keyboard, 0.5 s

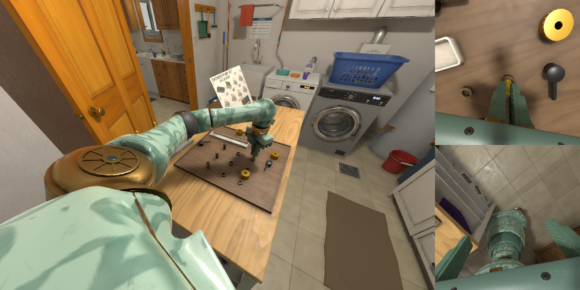R 354 229 23, 0 100 0, 57 0 -82, 110. L 166 441 483, -1 100 1, 50 2 -86, 7. Base. Head 55 39. Camera 490, 0 63 78, 100 0 0

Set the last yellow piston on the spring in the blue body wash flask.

L> a39 r74 w15 x2
